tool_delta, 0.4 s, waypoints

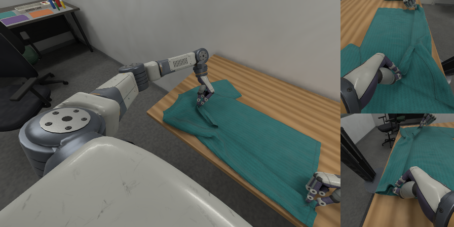R 482 526 14, -42 76 -51, -68 11 73, 0, tips 15 40 125, 16 53 126, 6 45 63, -10 43 56, -22 42 51. L 155 513 437, -38 81 -45, -91 -24 33, 0, tips 14 -41 125, 16 -54 126, 6 -45 63, -10 -43 56, -22 -42 51. Base. Head 39 54. Camera 561, 0 81 58, 100 0 0

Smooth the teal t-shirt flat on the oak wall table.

R492502501500500500500t506540477i509461475m500500500r500500500l500500500 L482491504500500499501t506460477i509542475m500500500r500500501l501501501
